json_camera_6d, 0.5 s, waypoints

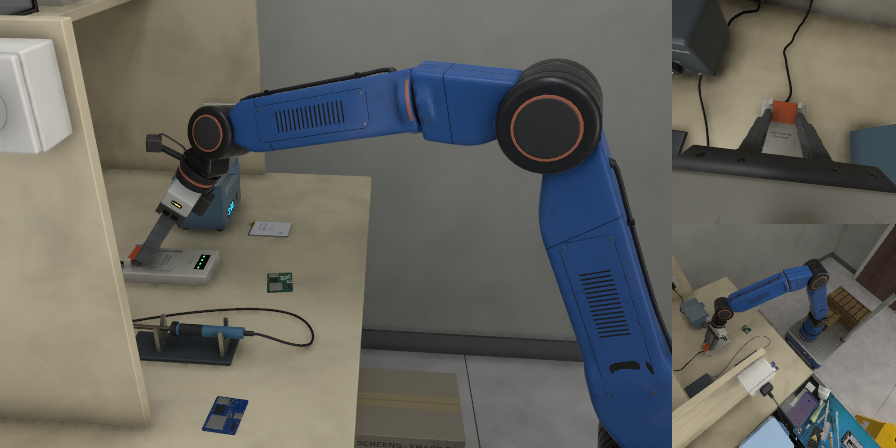R -334 44 1046, -57 70 43, 8 -48 87, 47. Camera 588, 1 -88 -48
{"arm": {"position": [-0.334, 0.044, 1.046], "rotation": [-0.819, -0.531, -0.218, 0.078, -0.480, 0.874], "gripper": 0.047}}

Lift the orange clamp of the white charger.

{"arm": {"position": [-0.335, 0.038, 1.042], "rotation": [-0.829, -0.519, -0.210, 0.079, -0.481, 0.873], "gripper": 0.045}}
